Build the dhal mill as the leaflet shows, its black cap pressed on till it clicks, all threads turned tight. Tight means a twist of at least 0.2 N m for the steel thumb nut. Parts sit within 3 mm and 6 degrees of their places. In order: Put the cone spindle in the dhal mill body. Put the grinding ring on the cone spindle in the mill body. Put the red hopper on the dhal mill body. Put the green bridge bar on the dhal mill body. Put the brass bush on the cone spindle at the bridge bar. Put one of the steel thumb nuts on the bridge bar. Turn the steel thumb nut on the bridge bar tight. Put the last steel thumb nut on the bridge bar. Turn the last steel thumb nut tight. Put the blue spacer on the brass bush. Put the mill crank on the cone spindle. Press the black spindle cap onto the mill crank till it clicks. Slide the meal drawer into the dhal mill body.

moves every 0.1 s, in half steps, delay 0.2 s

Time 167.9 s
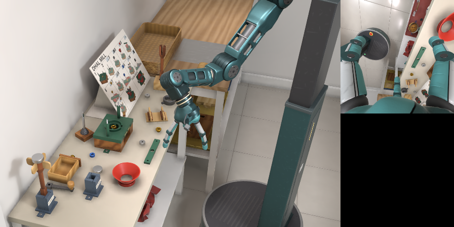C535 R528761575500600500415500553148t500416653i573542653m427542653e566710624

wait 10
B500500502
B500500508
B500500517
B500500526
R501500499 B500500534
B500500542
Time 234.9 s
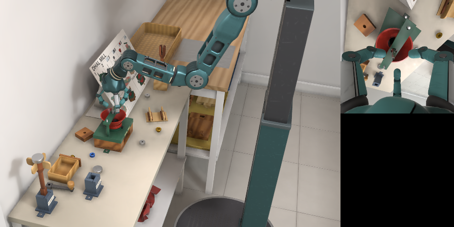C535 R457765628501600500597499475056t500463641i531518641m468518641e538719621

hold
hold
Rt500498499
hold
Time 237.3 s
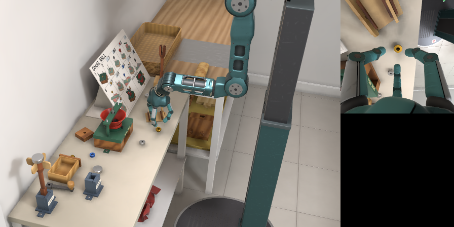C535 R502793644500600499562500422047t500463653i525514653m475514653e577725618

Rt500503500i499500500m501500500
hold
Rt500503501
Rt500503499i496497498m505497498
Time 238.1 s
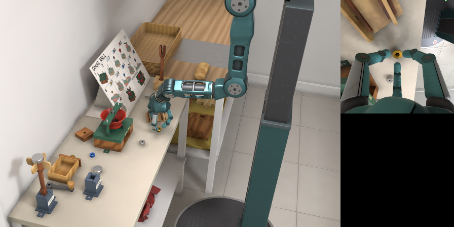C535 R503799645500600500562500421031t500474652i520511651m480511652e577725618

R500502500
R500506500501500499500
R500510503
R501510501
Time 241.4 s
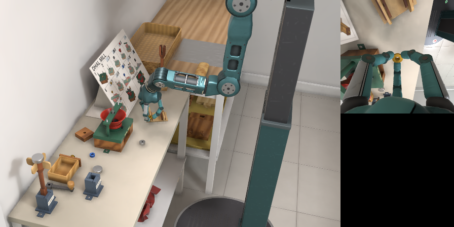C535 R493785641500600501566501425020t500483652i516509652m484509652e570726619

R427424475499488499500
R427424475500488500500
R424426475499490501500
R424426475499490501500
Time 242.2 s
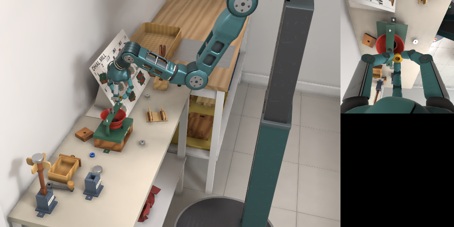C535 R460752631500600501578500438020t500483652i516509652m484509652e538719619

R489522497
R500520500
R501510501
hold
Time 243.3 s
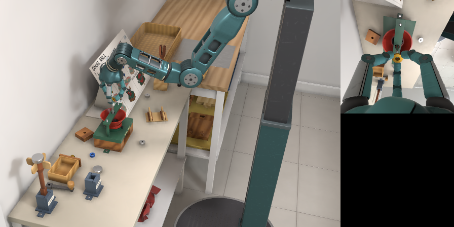C535 R455754629500600500580500439020t500483652i516509652m484509652e532716619

R500524503
R499514501
R500506500
hold
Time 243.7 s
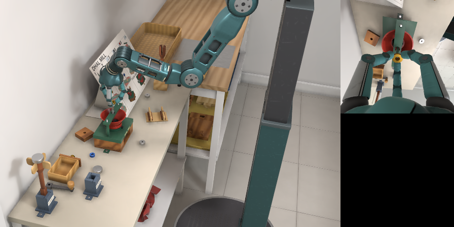C535 R455758629500600500580500440020t500483652i516509652m484509652e533717619

hold
hold
R500504500
R500508500
R500510500
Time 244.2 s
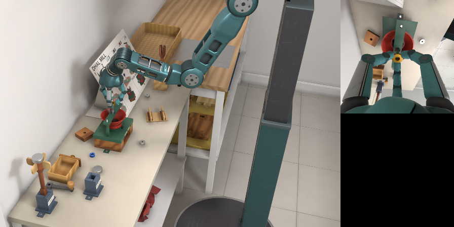C535 R454759629500600500580500439020t500483652i516509652m484509652e533717619

R500510500
R500510500
R500510500
R500510500
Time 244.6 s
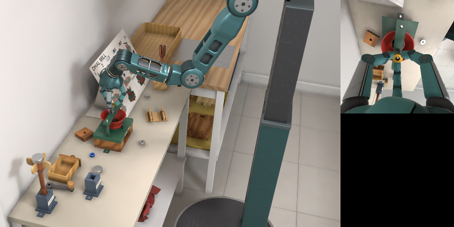C535 R454761629500600500580500439020t500483652i516509652m484509652e533717619

R500510500
R500512500
R500512500
R500510500
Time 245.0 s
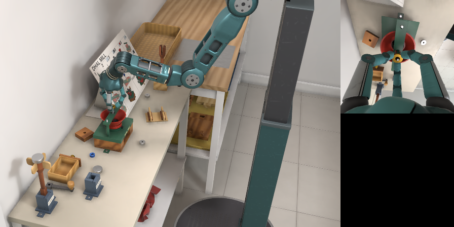C535 R454764629500600500580500440020t500483652i516509652m484509652e534717619

R499510499
R499510499
R501510499
R500510500
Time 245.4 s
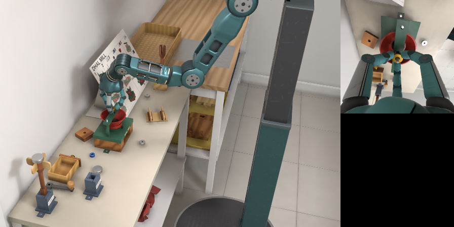C535 R454766629500600500580500439020t500483652i516509652m484509652e534717619

R500510500
R500510500
R500510500
hold
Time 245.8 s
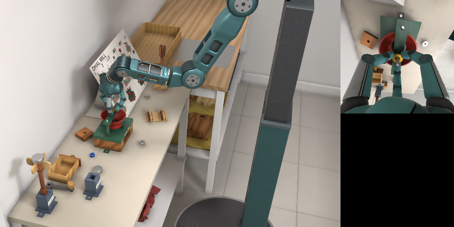C535 R454768629500600500580500440020t500483652i516509652m484509652e534717619

hold
R500502500t500510495i487492493m514492493
R500500500t500503499i495497498m505497498
R500500500t500499500i501500500m499500500
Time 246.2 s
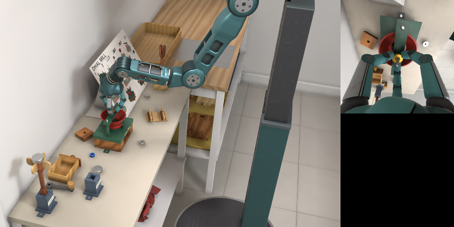C535 R454768629499600501580501440020t500483652i516509652m484509652e534717619

Rt500499500
R500500500t500498500i501501500m499501500
Rt500498500i501501500m498501500
Rt500497500i503502500m497502500
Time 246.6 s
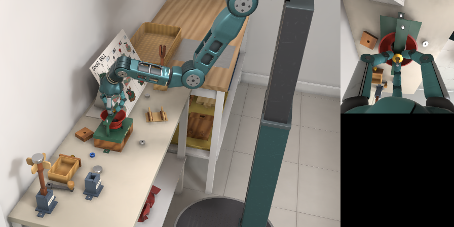C535 R454768629500600500580500440023t500481652i518510652m483510652e534717619

hold
hold
Rt500498500
R500498500
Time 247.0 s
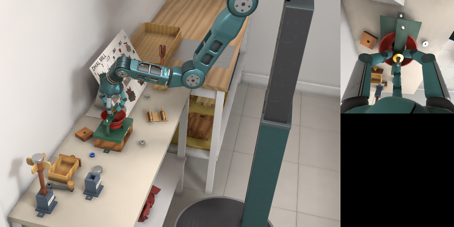C535 R454768629500600500580500439030t500478652i521512652m480512652e534717619

R500494500t500498500m499501500
R500488500
R500484500
R500484500
R503490500
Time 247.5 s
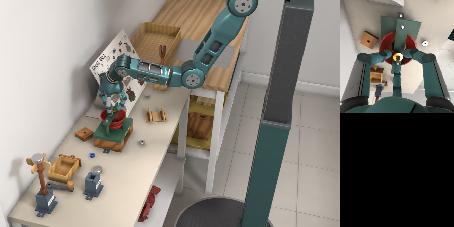C535 R454767629500600500580500439033t500475652i521512652m479512652e534717619

hold
R500500500
hold
Rt500502500i498499500m502499500
Rt500504500i496498500m504498500
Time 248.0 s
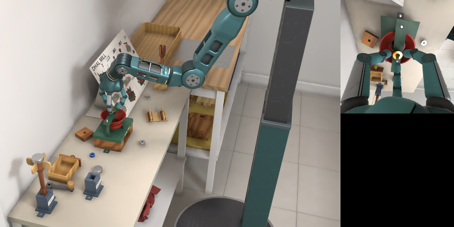C535 R455765629500600500580500439033t500475652i521512652m479512652e534717619

hold
Rt500504500i496498500m504498500
Rt500504500i496498500m504498500
R500504500t500504500i496498500m504498500
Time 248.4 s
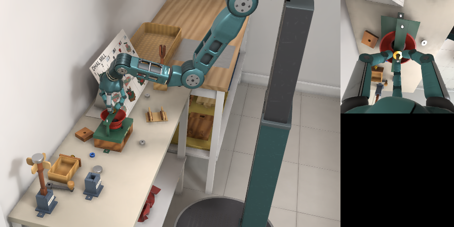C535 R454765629500600500580500439025t500479652i518510652m482511652e534717619

R500510500t500501500i497499499m503498499
R500512500t500506498i491495496m509495496
R500512500497502500500t500501500i498499499m502499499
R500510500497514500500t500504498i494496497m506497497
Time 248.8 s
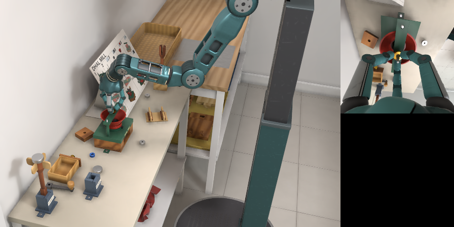C535 R454766629500600500580500440017t500483652i514508652m486508652e534717619

R500512500500530500500t500504498i493496497m506496497
R497514500501538499500t500505498i492495496m507496497
R497514500500540497500t500505498i491495495m508495496
R496506498500540500500t500504498i493496496m507496497
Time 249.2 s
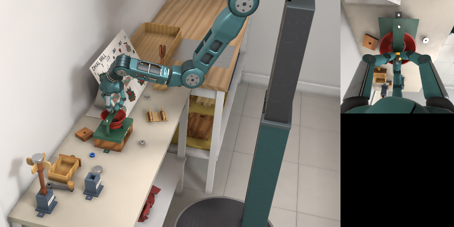C535 R454767629499600500571500429011t500487650i513507651m488507651e533717618

R500506500500536500500t500505498i493496497
R501504501500524500500t500505498i492495497m507496497
Ri492495496
R500506500t500504498i494496497m505497497
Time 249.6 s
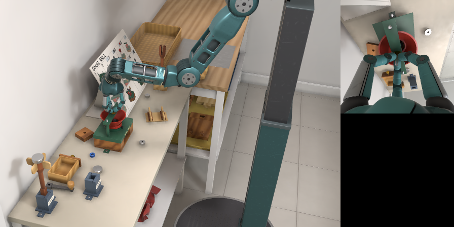C535 R454768629499600500550500414005t500488650i509505650m492505649e529715617

Rt500502499i497498498m502498499
R500506500500498500500t500499500i500499500m499500500
R501510499501484499500i500500501m499500501
R501512499500470497500i500499500
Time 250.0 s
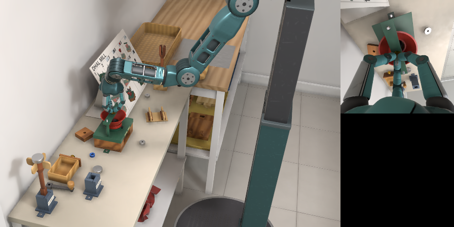C535 R454768629499600500548500413005t500488650i509505650m492505649e529714617

R501512499500462497500t500504499i497498499m503497499
R500514500499460499500t500506497i495496497m505496497
R500514500500460500500i495496497m505496497
R500514500500464500500t500505498i496496498m503497498
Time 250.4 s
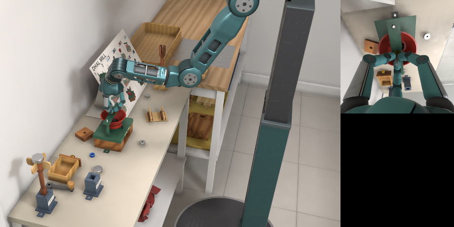C535 R454768629500600500565500424006t500487651i509505650m492505650e530715618

R500512500500476500500t500506497i496496498m504497498
Rt500508497i493495497m506495497
Rt500508496i493494497m506495497
Ri493494497m506495497
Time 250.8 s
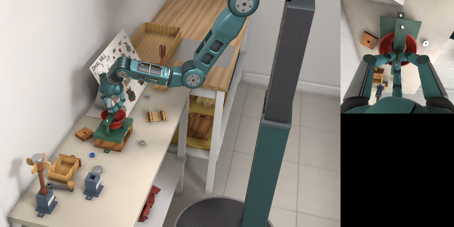C535 R454768629499600501579501438005t500487650i509505649m492505649e534717619

R500514500499502499500t500506497i495495498m504496498
R500514500499514499500t500505497i497496498m503496498
R500514500500528497500t500505498i498496499m502497499
R500516500500538497500t500504498i498496500m501497499
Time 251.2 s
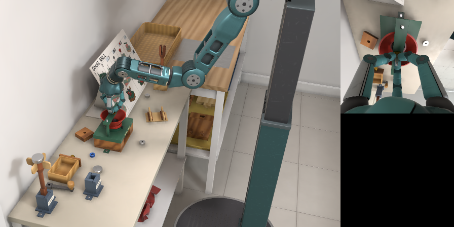C535 R454768629499600500578501438005t500487650i509505649m492505649e534717619

R500516500500540497500t500506497i496495498m503496498
R500516500499540499500i496495498m503495498
R501518499499536499500t500507497i496495499m504495498
R501516499500524497500t500508496i496494498m505495497
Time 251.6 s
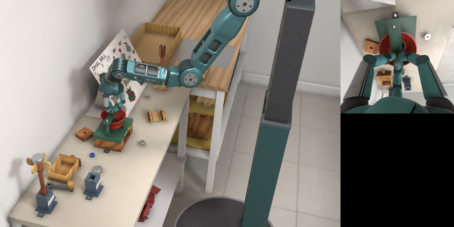C535 R454768629500600500560501420005t500487650i509505649m492505649e531716618

R501516499500510497500i495494498m505494497
Ri496494498m505494497
Rt500507496i496494498m504494497
Rt500506497i497496499m503496498
